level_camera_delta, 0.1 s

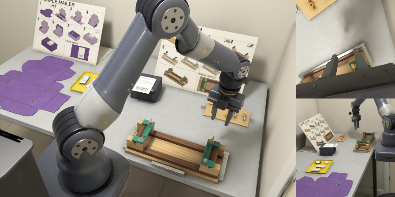R 271 662 694, -1 100 -1, 82 0 -58, 41. Base. Camera 789, 1 64 77, 100 -2 0

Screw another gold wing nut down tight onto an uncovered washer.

R520501536501455500500
